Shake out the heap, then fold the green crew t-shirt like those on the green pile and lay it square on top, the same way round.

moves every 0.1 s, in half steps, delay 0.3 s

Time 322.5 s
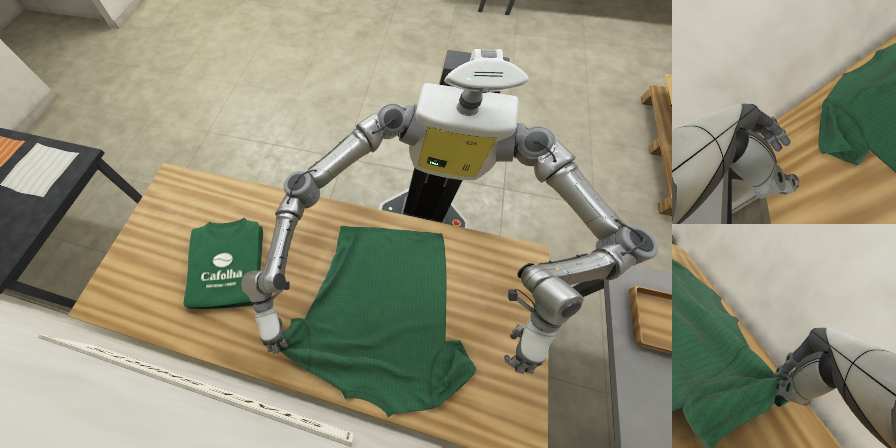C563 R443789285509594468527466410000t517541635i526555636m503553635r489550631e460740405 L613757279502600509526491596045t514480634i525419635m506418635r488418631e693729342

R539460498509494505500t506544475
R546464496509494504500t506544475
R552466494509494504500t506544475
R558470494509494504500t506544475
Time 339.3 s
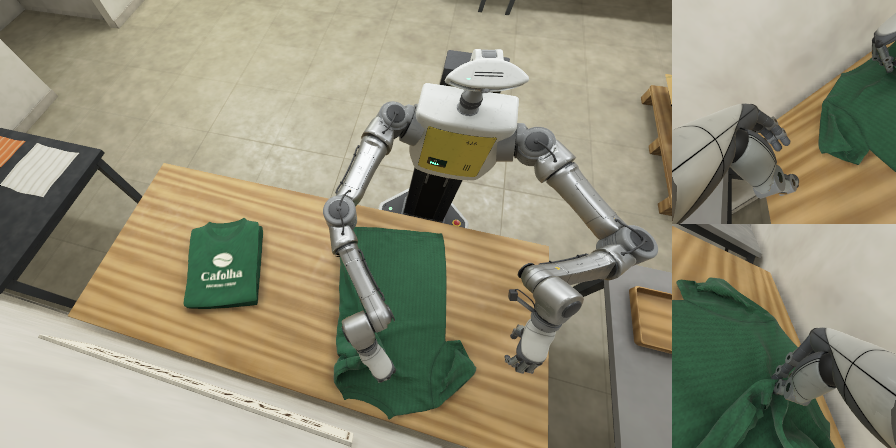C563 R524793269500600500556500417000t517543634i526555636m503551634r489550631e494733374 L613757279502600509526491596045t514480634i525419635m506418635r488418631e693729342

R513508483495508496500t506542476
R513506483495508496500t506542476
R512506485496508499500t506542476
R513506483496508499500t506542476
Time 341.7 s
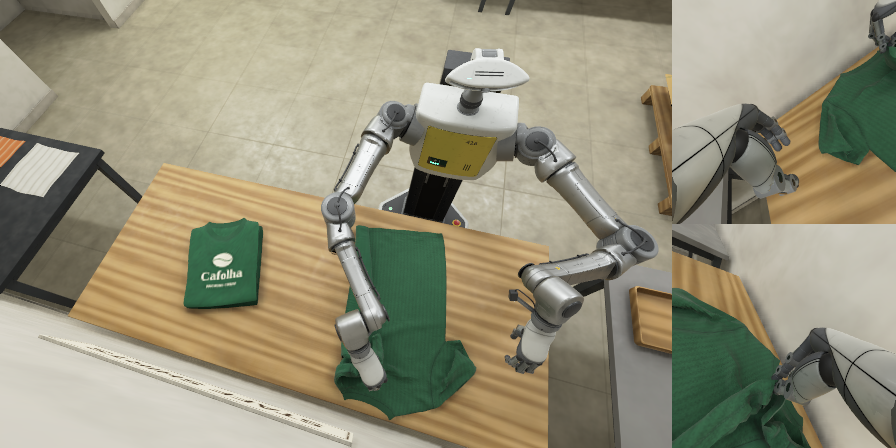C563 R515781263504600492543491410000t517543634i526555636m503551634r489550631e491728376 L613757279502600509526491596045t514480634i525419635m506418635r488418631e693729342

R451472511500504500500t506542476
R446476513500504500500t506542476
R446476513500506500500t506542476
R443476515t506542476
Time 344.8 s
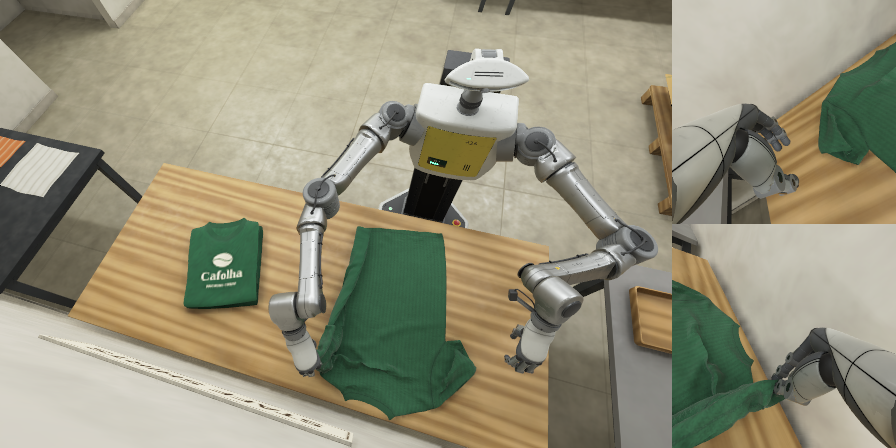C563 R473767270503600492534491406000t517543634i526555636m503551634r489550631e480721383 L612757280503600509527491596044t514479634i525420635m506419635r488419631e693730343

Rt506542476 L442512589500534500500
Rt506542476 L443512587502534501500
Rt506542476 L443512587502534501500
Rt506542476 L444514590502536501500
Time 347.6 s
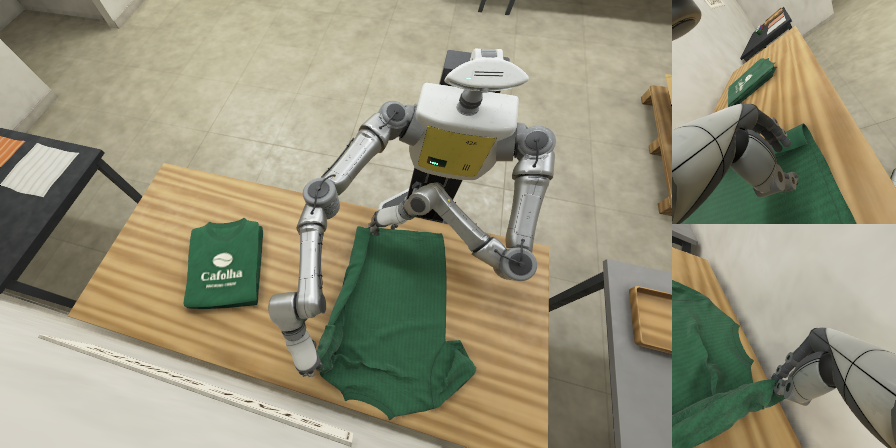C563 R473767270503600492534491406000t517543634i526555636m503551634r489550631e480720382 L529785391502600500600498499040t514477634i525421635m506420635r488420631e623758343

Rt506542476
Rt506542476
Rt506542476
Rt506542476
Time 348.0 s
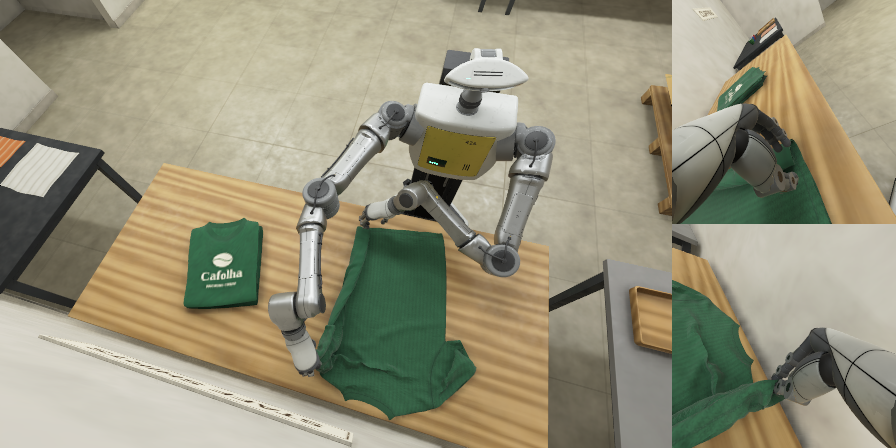C563 R473767270503600492534491406000t517543634i526555636m503551634r489550631e480720382 L524788397500600500600500495040t514477634i525421635m506420635r488420631e619760345

Rt506542476
Rt506542476 L503502499
Rt506542476
Rt506542476
Rt506542476
Rt506542476
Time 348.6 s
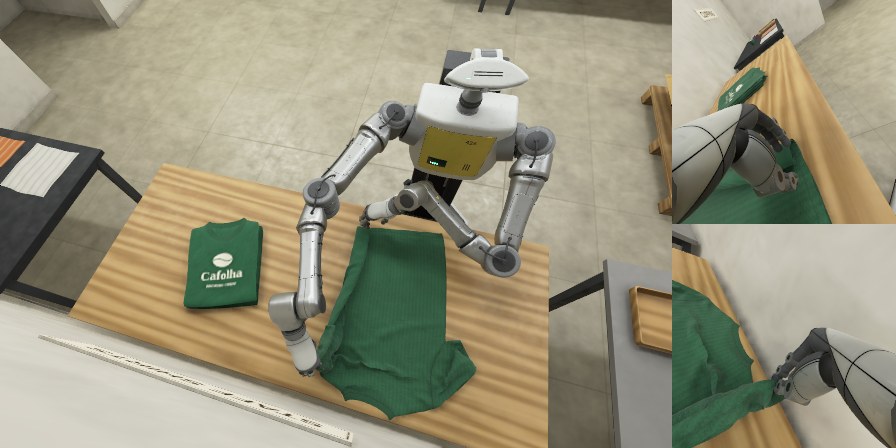C563 R473767270503600492534491406000t517543634i526555636m503551634r489550631e480721382 L524788397500600500600500495040t514477634i525421635m506420635r488420631e619760345

Rt506542476 L494508498501502503500
Rt506542476 L485520490500504504500
Rt506542476 L476528484500506506500
Rt506542476 L474532484500506506500
Rt506542476 L479532488500504506500
Rt506542476 L488532493500502504500
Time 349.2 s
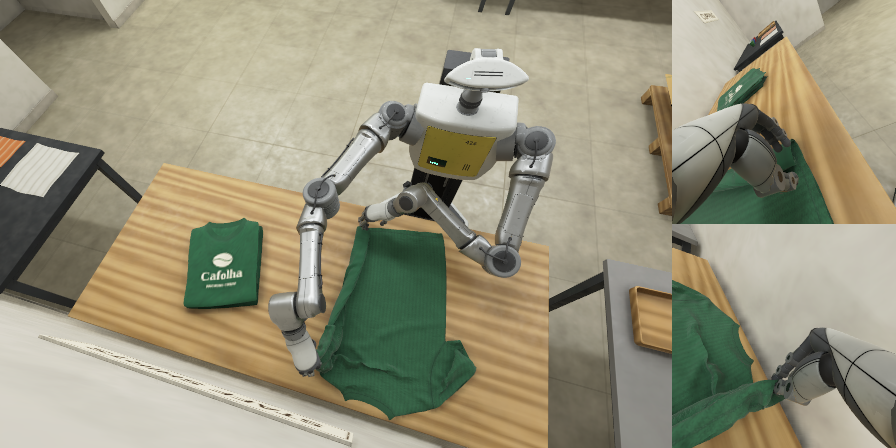C563 R473767270503600492534491406000t517543634i526555636m503551634r489550631e480721382 L522791395498600500600502493040t514477634i525421635m506420635r488420631e620762346

Rt506542476 L493532495
Rt506542476 L494532498
Rt506542476 L496526499
Rt506542476
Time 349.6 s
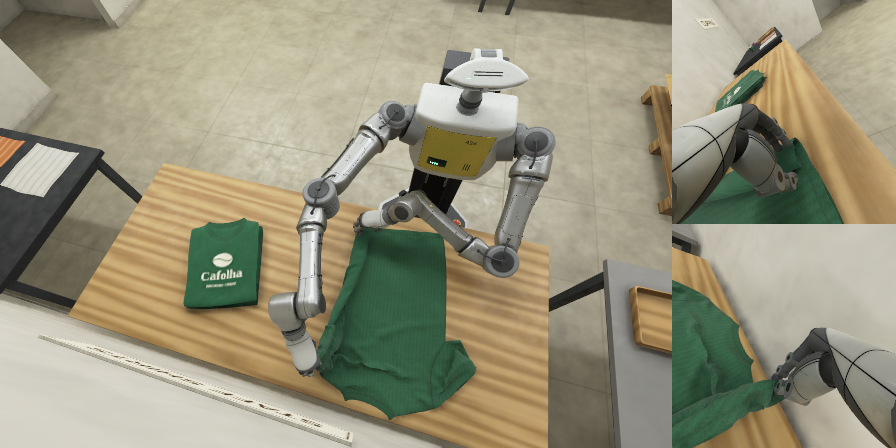C563 R473767270503600492534491406000t517543634i526555636m503551634r489550631e480720382 L518797393495600500599505490040t514477634i525421635m506420635r488420631e621766347

Rt506542476
Rt506542476
Rt506542476
Rt506542476
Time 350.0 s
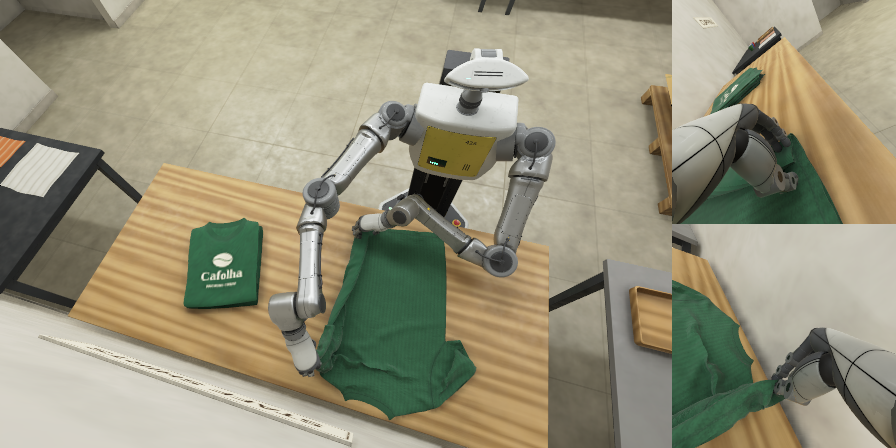C563 R473767270503600492534491406000t517543634i526555636m503551634r489550631e480720382 L517801392495600500599505490040t514477634i525421635m506420635r488420631e621768348

Rt506542476
Rt506542476 Lt500497500i500503500m500504500r500503500
Rt506542476 Lt501496500i500504500m500505500r500504500
Rt506542476 Li500504500m500505500r500504500
Rt506542476 L502502501t501497500i500504500m500505500r500504500
Rt506542476 Lt500497500i500504500m500505500r500504500
Rt506542476 Lt500497500i500504500m500505500r500504500
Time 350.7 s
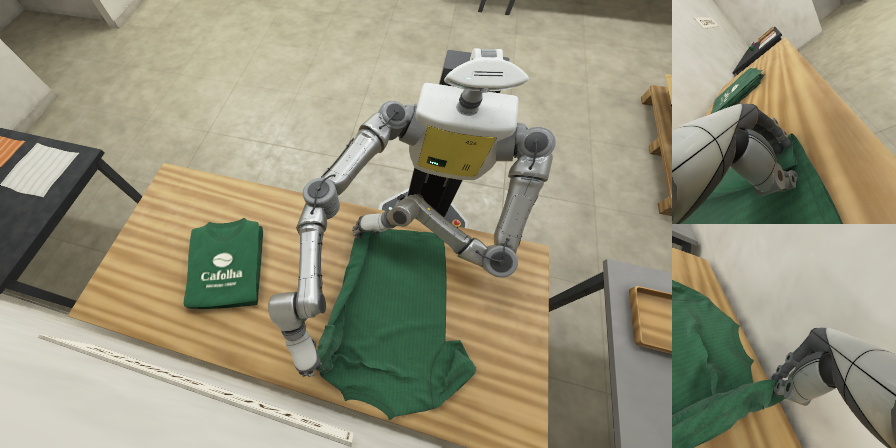C563 R473767270503600492534491406000t517543634i526555636m503551634r489550631e480721382 L517801392495600500599505490033t515474634i525425635m506425635r488424631e621768348

Rt506542476 L502502501500498500500t500497500i500504500m500505500r500504500
Rt506542476 Lt501497500i500504500m500505500r500504500
Rt506542476 Lt501497500i500504500m500505500r500504500
Rt506542476 Lt501496500i500504500m500505500r500504500
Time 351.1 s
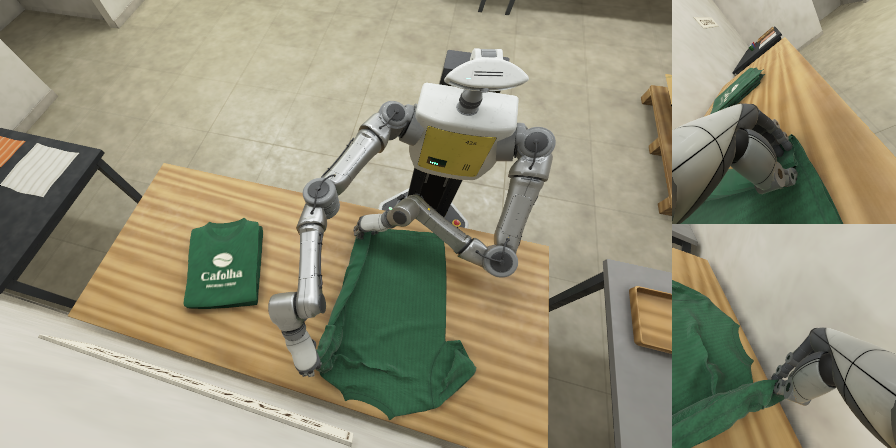C563 R473767270503600492534491406000t517543634i526555636m503551634r489550631e480721382 L517801392495600500599505491025t515471634i525430635m506431635r488428631e622768348

Rt506542476 Li500505500m500505500r500504500
Rt506542476 Lt501496500i500505500m500505500r500504500
Rt506542476 Li500505500m500505500r500504500
Rt506542476 Lt501496501i500505500m500506500r500504500
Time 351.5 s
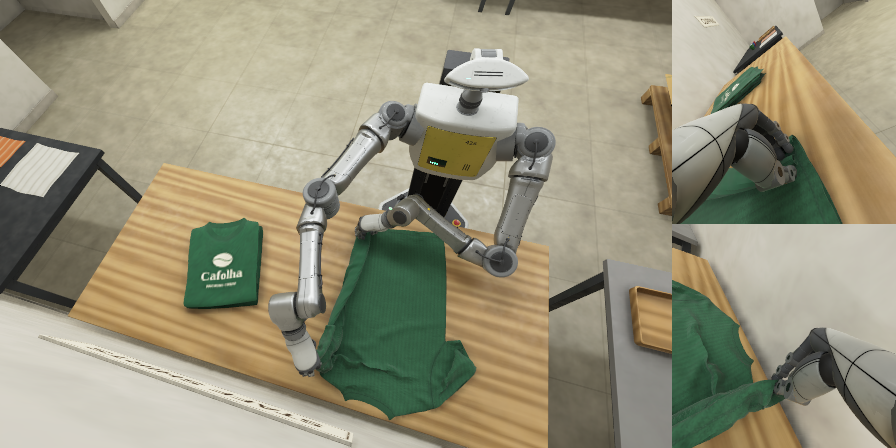C563 R473767270503600492534491406000t517543634i526555636m503551634r489550631e480721382 L517801392495600500599505491015t516467634i525435635m506437636r489434631e622768348

Rt506542476 Lt501496500i500505500m500506499r500504500
Rt506542476 Lt501495500i500505500m500506499r500504500
Rt506542476 Lt501494500i500506500m500506500r500504500
Rt506542476 Lt501494500i500506499m500505500r500504500
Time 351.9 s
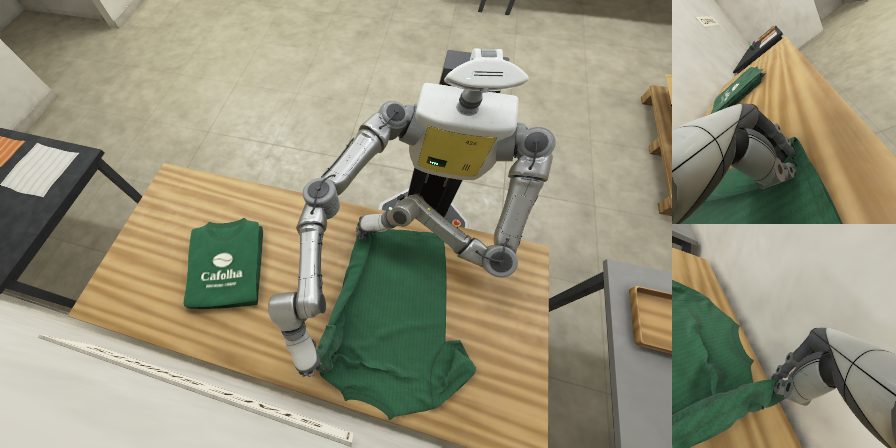C563 R473767270503600492534491406000t517543634i526555636m503551634r489550631e480721382 L517801392495600500599505491006t516464635i525441636m506443636r489439631e621768348

Rt506542476 Lt501493500i500506499r500505500
Rt506542476 L501498503t501493498i499503499r500505500
Rt506542476 L494488504t503476491i496512495m499509495r500505500
Rt506542476 L488476504t505460481i494520490m498513492
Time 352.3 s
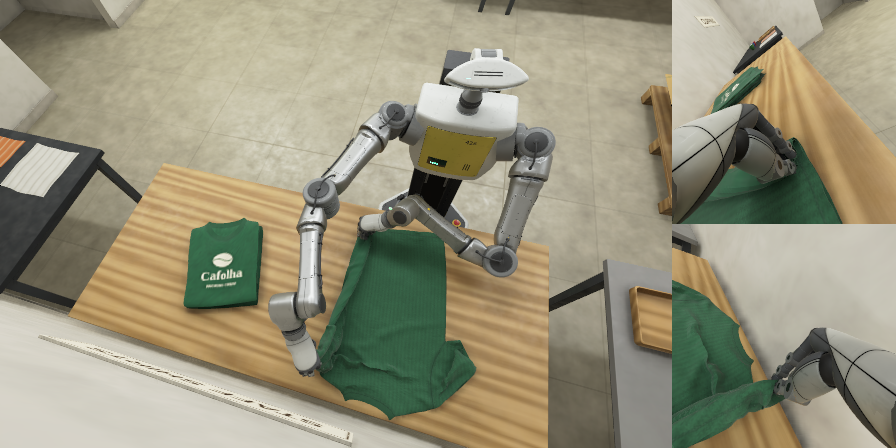C563 R473767270503600492534491406000t517543634i526555636m503551634r489550631e480721382 L517801392495600500599505491000t516462636i526446636m507446637r489444631e621768348

Rt506542476 L483470504t507452474i493524487m498515491
Rt506542476 L481472505t507453475
Rt506542476 L476476508t507453475
Rt506542476 L470480510t507453474
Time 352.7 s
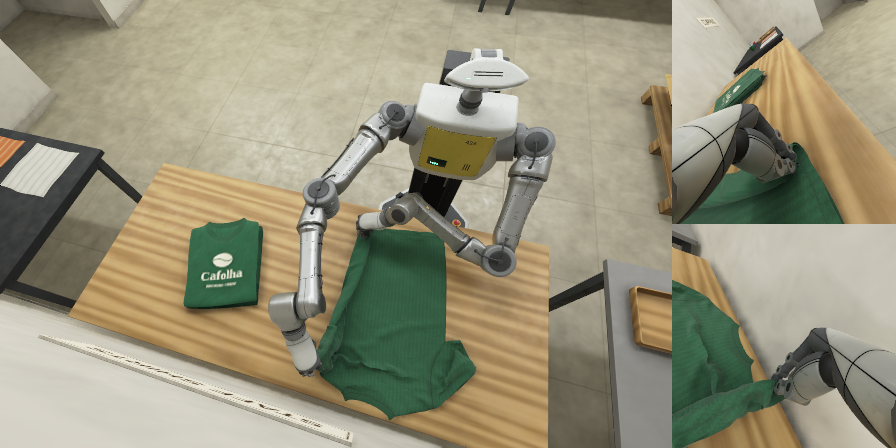C563 R473767270503600492534491406000t517543634i526555636m503551634r489550631e480721382 L515797393495600500599505491000t517461635i525447635m509447636r489448631e618766348

Rt506542476 L466482511t507454474
Rt506542476 L470486510t507454474
Rt506542476 L483492504t507454474
Rt506542476 Lt507454474
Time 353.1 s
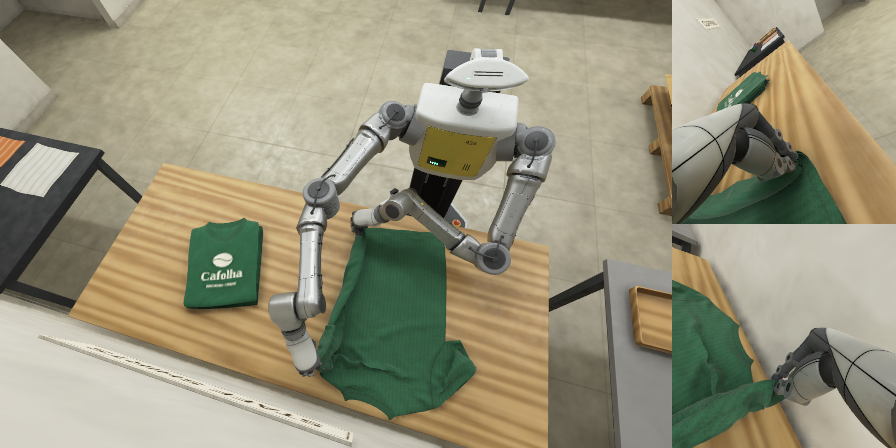C563 R473767270503600492534491406000t517543634i526555636m503551634r489550631e480720382 L508793394495600501599505491000t517460635i526447635m508447636r489449631e612762349

Rt506542476 L502500501t507454474
Rt506542476 Lt507454474
Rt506542476 Lt507454474
Rt506542476 Lt507454474
Rt506542476 Lt507454474
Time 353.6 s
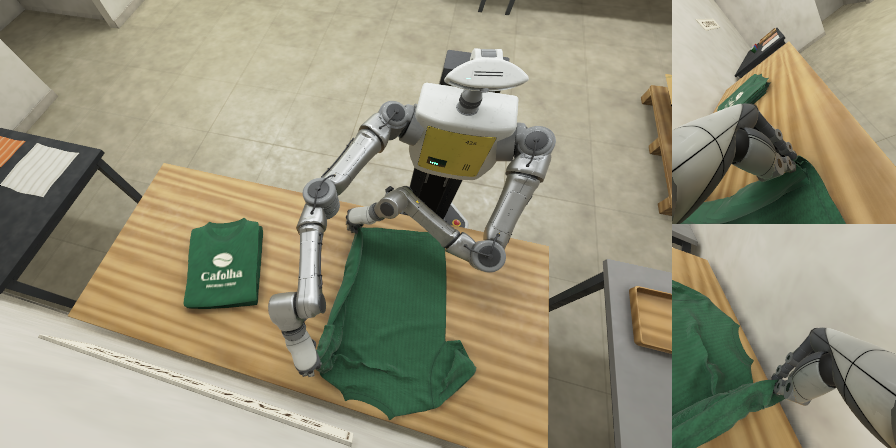C563 R473767270503600492534491406000t517543634i526555636m503551634r489550631e480720382 L506792395495600500599505491000t517460635i526447635m508446636r489449631e610761350

R497500503500504500500t506542476 L497500503t507454474
R482504508498512499500t506542476 L481496505t507454474
R465508514494520498500t506542476 L465494508t507454474
R455512517493524497500t506542476 L455494511500502500500t507454474
R459512517492524499500t506542476 L457496511t507454474e463482514
R467516513494520500500t506542476 L464504510t507454474
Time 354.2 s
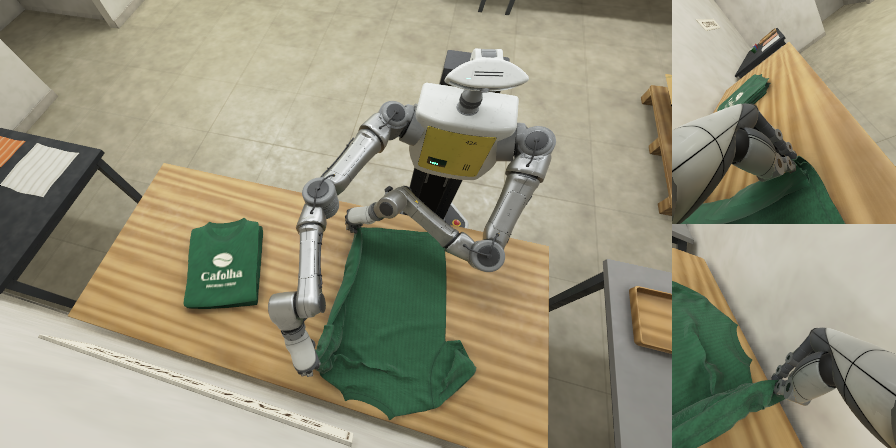C563 R470767271503600491529491405000t517543634i526555636m503551634r489550631e475721386 L504791395495600500599505491000t517460635i526447635m508446636r489449631e606760351

R472516513496518500500t506542476 L469514507t507454474
R472518511496516499500t506542476 L471518508t507454474e476482508
R472518511496516500500t506542476e485504516 L470518510t507454474e476466501
R470518512496516500500t506542476 L470518510t507454474e474460501
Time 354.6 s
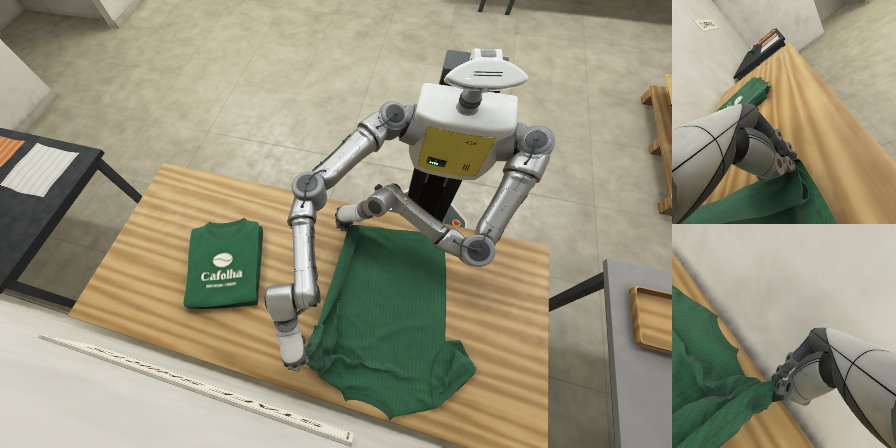C563 R462770273502599486513486402000t517543634i526555636m503551634r489550631e468724392 L495791397495600501599505490000t517460635i526447635m508446636r489449631e599758354

R477518510497514501500t506542476 L476518508t507454474e475466503
R486512508t506542476 L486510503t507454474
Rt506542476 Lt507454474
R504498501t506542476 Lt507454474
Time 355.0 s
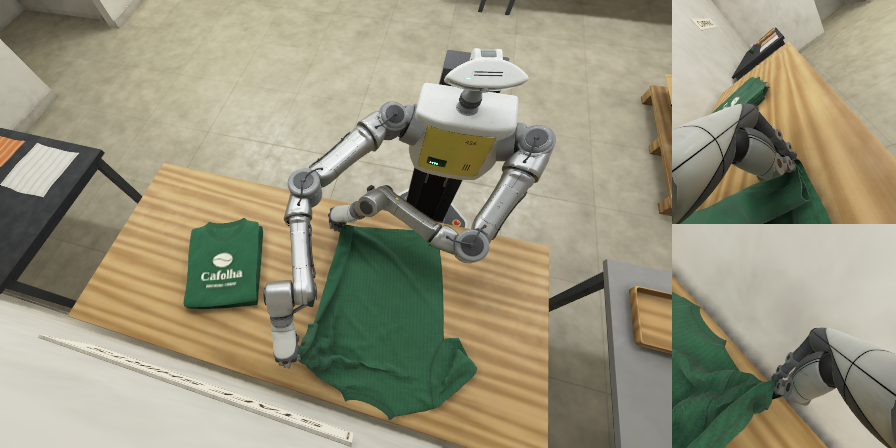C563 R455774275501599483502483401000t517543634i526555636m503551634r489550631e465725396 L488795399495600500599505490000t517460635i526447635m508446636r489449631e594751355

Rt506542476 Lt507454474
Rt506542476 Lt507454474
Rt506542476 Lt507454474
Rt506542476 Lt507454474
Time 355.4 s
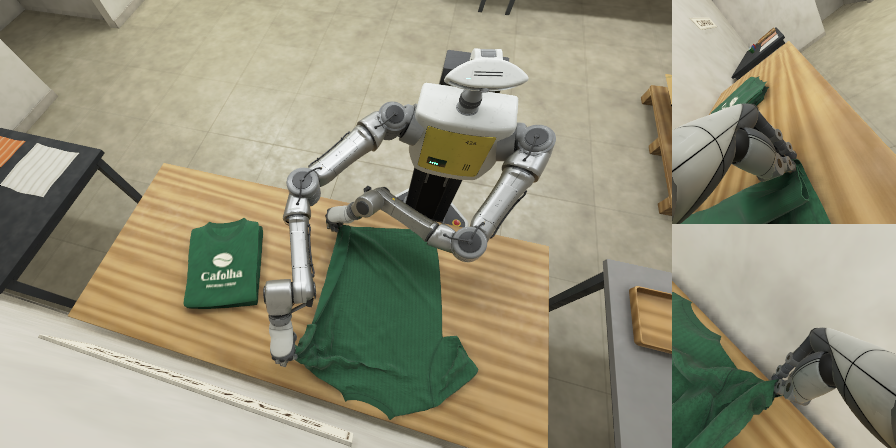C563 R454775276500599483500483401000t517543634i526555636m503551634r489550631e465725396 L487796399495600501599505490000t517460635i526447635m508446636r489449631e594750355

Rt506542476 Lt507454474
Rt506542476 Lt507454474
Rt506542476 Lt507454474
Rt506542476 Lt507454474
Rt506542476 L503500503t507454474
Rt506542476 L505504510t507454474
Rt506542476 L507508520t507454474e496494500
Rt506542476 L508510524t507454474e494484498
Rt506542476 L508510523500498500500t507454474e496488499
Rt506542476 L510510523500500500500t507454474e496488499
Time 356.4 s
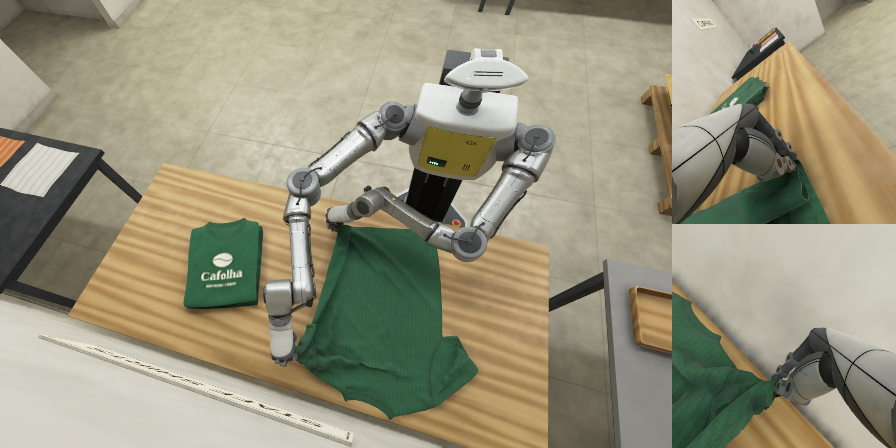C563 R454775276500599483500483401000t517543634i526555636m503551634r489550631e465725396 L487796400495600501599505491000t517460635i526447635m508446636r489449631e593750355

Rt506542476 L510510523500504500500t507454474e496488499
Rt506542476 L511512521t507454474e496486499
Rt506542476 L509512521502504501500t507454474e496488499
Rt506542476 L508508514t507454474
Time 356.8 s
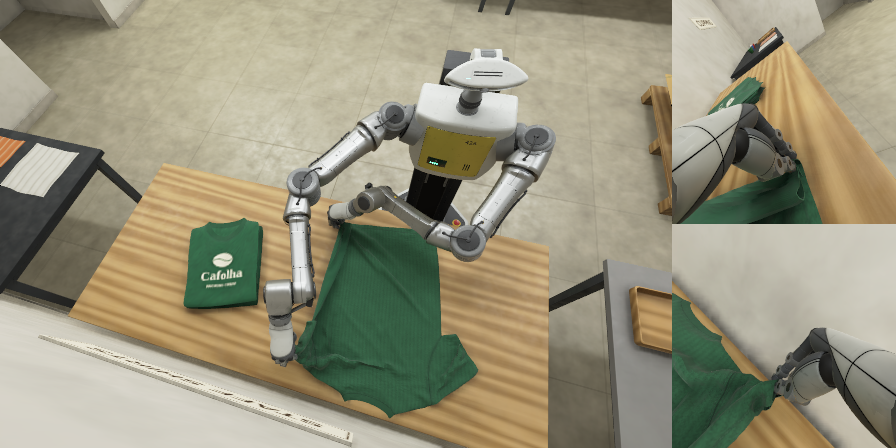C563 R454775276500599483500483401000t517543634i526555636m503551634r489550631e465725396 L489798405495600500599505490000t517460635i526447635m508446636r489449631e592747355

Rt506542476 L504502506500502500500t507454474
Rt506542476 L503500503t507454474
Rt506542476 Lt507454474
Rt506542476 Lt507454474
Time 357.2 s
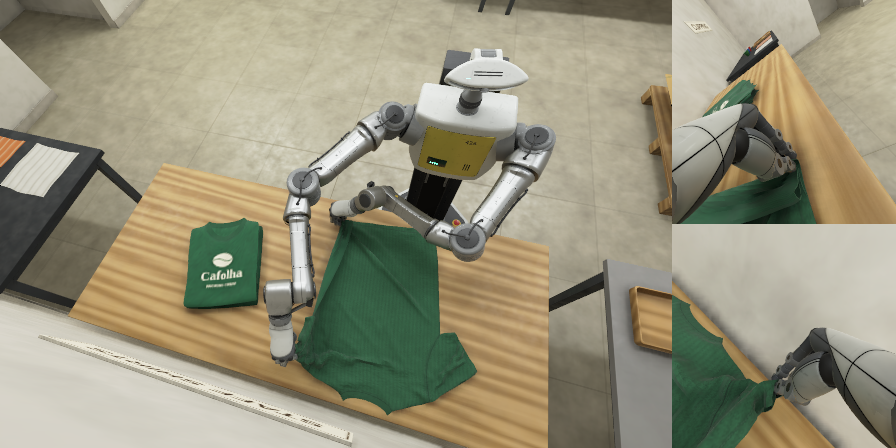C563 R454775276500599483500483401000t517543634i526555636m503551634r489550631e465725396 L490800408495600501599506488000t517460635i526447635m508446636r489449631e592746355

Rt506542476 L502500501t507454474
Rt506542476 Lt507454474
Rt506542476 Lt507454474
Rt506542476 Lt507454474
Rt506542476 Lt507454474
Rt506542476 Lt507454474
Rt506542476 Lt507454474
Rt506542476 Lt507454474
Rt506542476 Lt507454474
Rt506542476 Lt507454474
Rt506542476 Lt507454474
Rt506542476 Lt505459479i494520490m498512493r500497501
Rt506542476 Lt501482491i498502497m499496497r500487502e499488497
Rt506542476 Lt498510499i501481501m499484500r500476501
Rt506542476 Lt497521499i501475500m499476500r500475499
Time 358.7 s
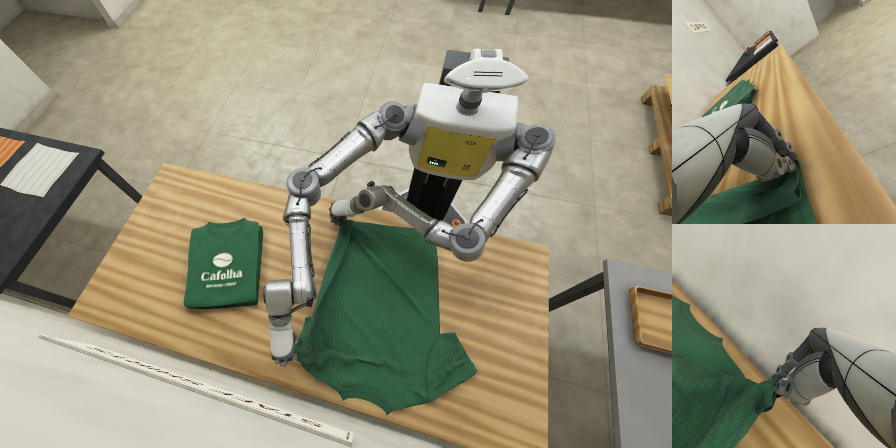C563 R454775276500599483500483401000t517543634i526555636m503551634r489550631e465725396 L490800408495600501599505488000t517460635i526447635m508446636r489449631e592746355

Rt506542476 Lt496525500i499478499m498479499r500483499
Rt506542476 Lt498514500i499486499m499487499r500492499e498494499
Rt506542476 Lt499503500i499495500m499496500
Rt506542476 Li500499501
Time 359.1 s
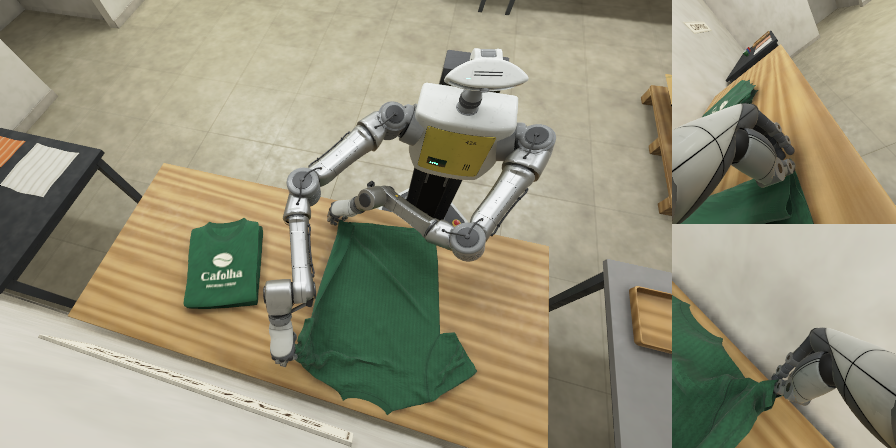C563 R454775276500599483500483401000t517543634i526555636m503551634r489550631e465725396 L490800408495600501599505488028t515472634i526427636m508427636r488424632e591744355

Rt506542476
Rt506542476 Li500501500e500482496
Rt506542476 L504500500
Rt506542476 Le498474495
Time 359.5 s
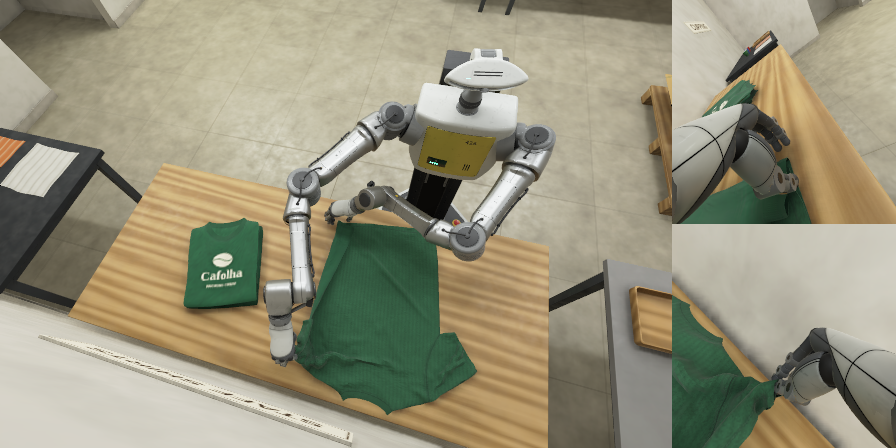C563 R454775276500599483500483401000t517543634i526555636m503551634r489550631e465725396 L490800408495600501599505488044t514479634i525419636m506420635r488419631e591743354

Rt506542476
Rt506542476 L502498501e497474497
Rt506542476 Le497472497
Rt506542476 L504498500
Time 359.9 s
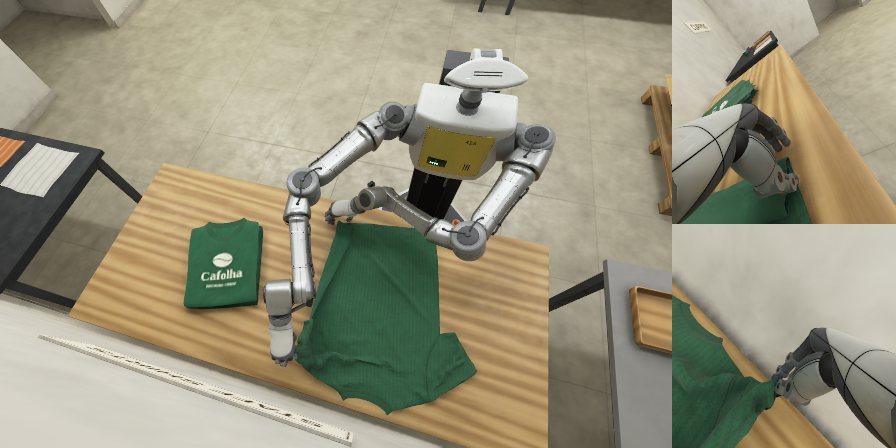C563 R454775276500599483500483401000t517543634i526555636m503551634r489550631e465725396 L490800408495600501599505488043t514479634i525420635m506420635r488419631e590739354

Rt506542476 Le496478499
Rt506542476 Le496474499
Rt506542476
Rt506542476 L502500501
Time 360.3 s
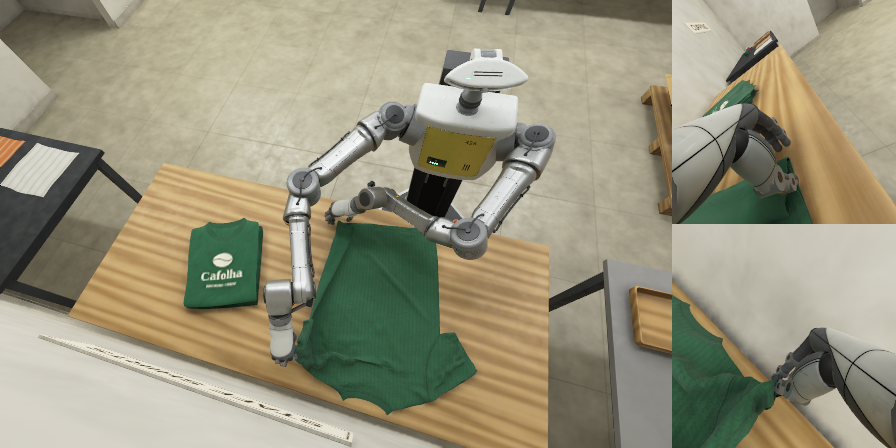C563 R454775276500599483500483401000t517543634i526555636m503551634r489550631e465725396 L491800408495600501599505488043t514479634i525420635m506420635r488419631e590734353

Rt506542476
Rt506542476
Rt506542476 L504500501
Rt506542476
Rt506542476
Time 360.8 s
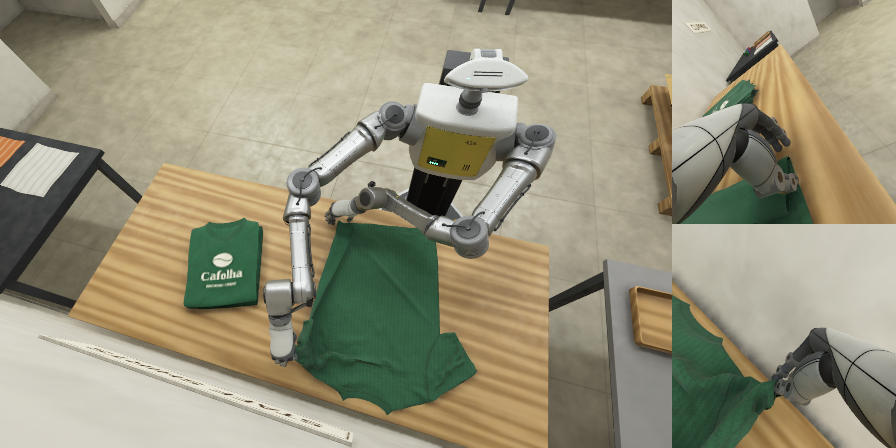C563 R454775276500599483500483401000t517543634i526555636m503551634r489550631e465725396 L491800407495600501599505488043t514479634i525420635m506420635r488419631e589732353

Rt506542476
Rt506542476 L502498501
R504498501t506542476 L504478500
R508496501498502499500t506542476 L507458498
R511494500t506542476 L510446497e503450493
R512492502t506542476 L514444497
R523486507502496501500t506542476 L534452489499504497500
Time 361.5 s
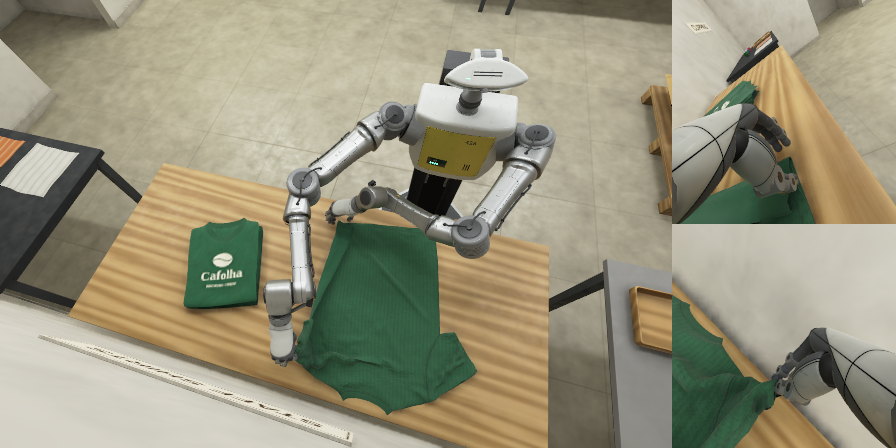C563 R454775275500598483499483402000t517543634i526555636m503551634r489550631e465725396 L491796407495600501599505488043t514479634i525420635m506420635r488419631e590729352

R536482512504494501500t506542476 L557460481500506496500
R546474513502492501500t506542476 L569462475500506496500
R546474515502492501500t506542476 L571464476500506496500
R545474517504492500500t506542476 L571464478500508494500
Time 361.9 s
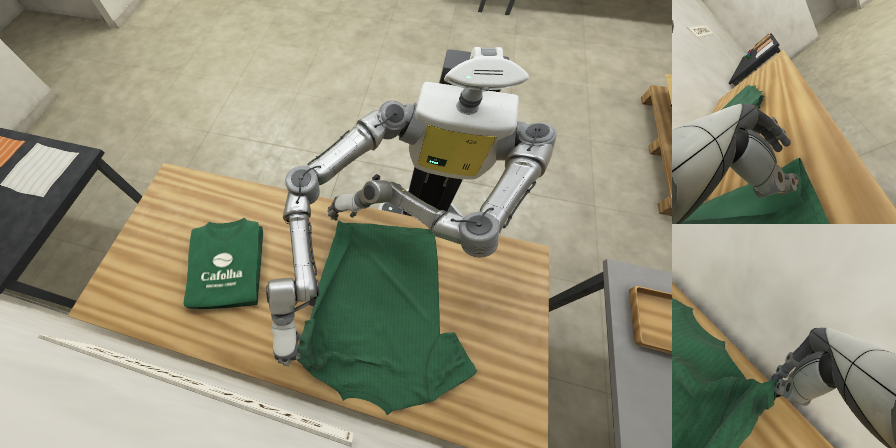C563 R458772276500599484501484401000t517543634i526555636m503551634r489550631e464723397 L497786405496600500599504486043t514479634i525420635m506420635r488419631e595719348

R544478515504492500500t506542476 L571466478500508494500e556444477
R544484513504492500500t506542476 L574474479500506496500
R545492511504492500500t506542476 L578486481499506497500
R548496510504494500500t506542476 L579490479501508498500
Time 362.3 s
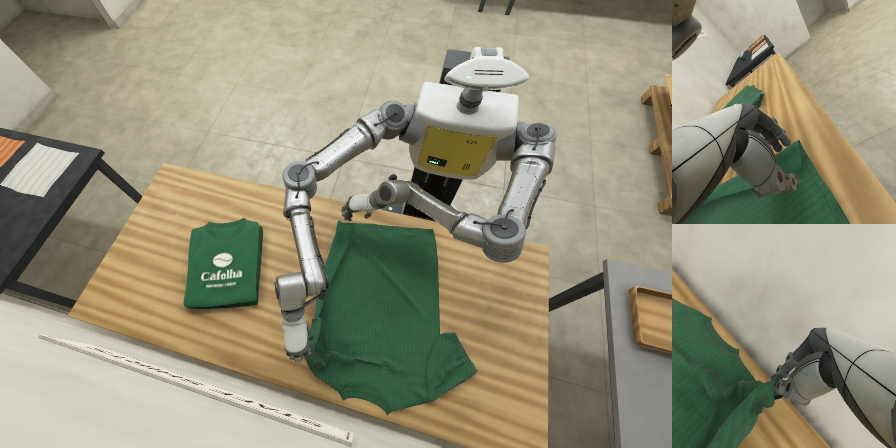C563 R467767279501599486507486401000t517543634i526555636m503551634r489550631e462720400 L512778400499600500598501481043t514479634i525420635m506420635r488419631e607710342

R548500510504494500500t506542476e504494495 L579492479501508498500
R546498509502494501500t506542476e503488499 L578492481501508498500
R545498511502494501500t506542476e501492496 L578494481500508500500
R545498511504494500500t506542476 L580494481501508498500
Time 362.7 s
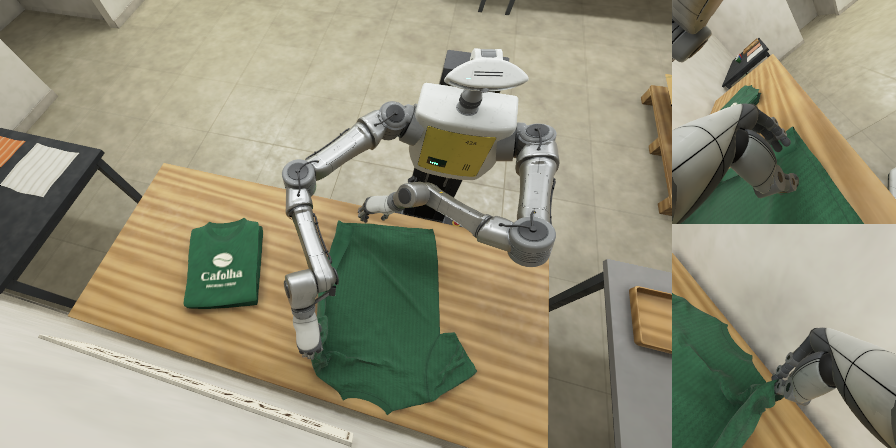C563 R476766281501599489511489401000t517543634i526555636m503551634r489550631e462719400 L527775395500600500597500476043t514479634i525420635m506420635r488419631e621706337

R546500509504494500500t506542476 L578492481501508498500
R552514509504492500500t506542476 L573500483501508498500
R555520508504492501500t506542476 L568502485500508500500
R557526507504492501500t506542476 L566506489498510499500e567478504
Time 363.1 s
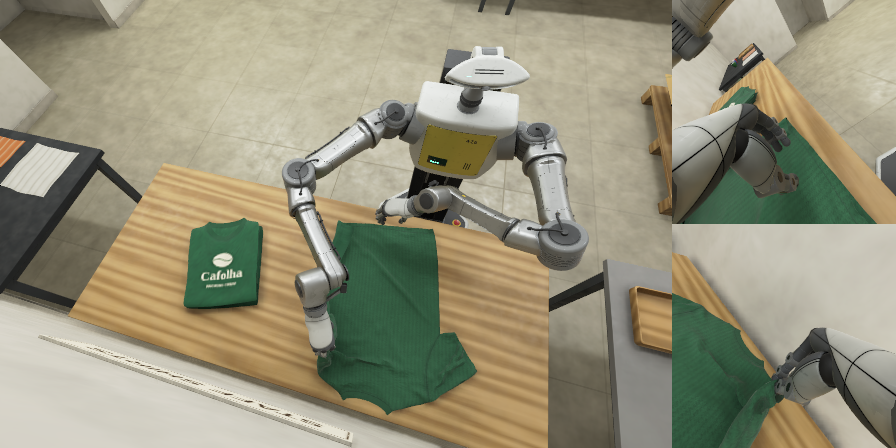C563 R485766283501600491515491402000t517543634i526555636m503551634r489550631e462718399 L543773391499600500596501471043t514479634i525420635m506420635r488419631e638703333

R559528508503492499500t506542476e511510487 L562506489498510499500e549428519
R555526508503492499500t506542476 L556504489501508498500e517356545
R547518507502492501500t506542476 L551502490501508498500e501346554
R542526508502494501500t506542476 L550506493501508498500e502392546
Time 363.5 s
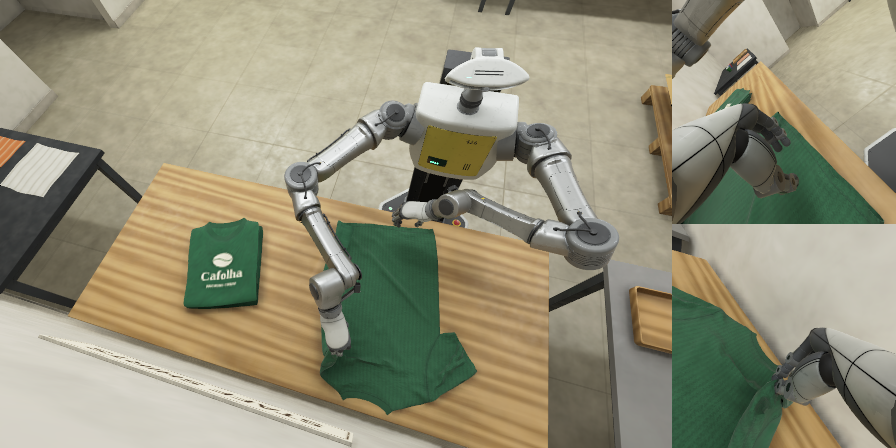C563 R497771284502600494521493402000t517543634i526555636m503551634r489550631e464720397 L556774388499600500594501465043t514479634i525420635m506420635r488419631e651697334

R542536503504492501500t506542476 L543508493501508498500e506440528
R544546502504492501500t506542476 L538508495501506498500e508466518
R542550503504492501500t506542476 L534510496501506498500e510478512
R541550505504492501500t506542476 L533510498501506498500e512484509
